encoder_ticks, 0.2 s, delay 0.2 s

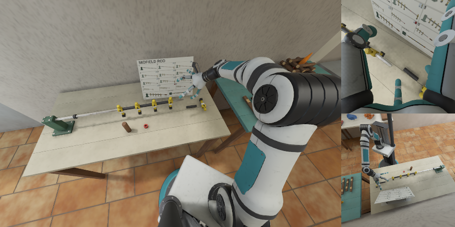R joints -25 27 95 50 52 69, 561 400 1015, -3 65 -76, 27 -73 -63, 143, tips 0 -77 147, 112 -36 130, 47 65 147, -48 66 147, -112 -37 129. Torso joints 630. Base. Camera 4 222 1563, 48 26 -84, 48 -88 0
1765,2361,3131,2617,2637,2828,143,0,-77,147,112,-36,130,47,65,147,-48,66,147,-112,-37,129,630,0,0,2048

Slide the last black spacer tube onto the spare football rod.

1772,2373,3134,2622,2640,2805,118,0,-69,146,112,-36,130,37,51,147,-38,52,147,-113,-37,130,630,0,0,2048
